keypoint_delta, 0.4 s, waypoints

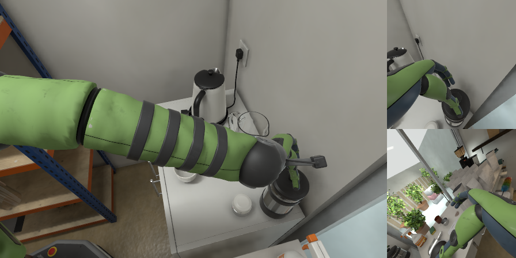R -352 336 -317, 72 45 52, 60 -2 -80, 118, tips 15 -28 141, 23 110 144, 6 110 144. L 230 498 249, 48 87 -11, -20 -1 -98, 62, tips 15 -3 145, 23 -80 144, 6 -80 144. Camera 752, -4 79 62, 100 4 0

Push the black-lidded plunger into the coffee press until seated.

R499500500501500500501500500 L464431508495501483502501517t500511498i500491500m500491500
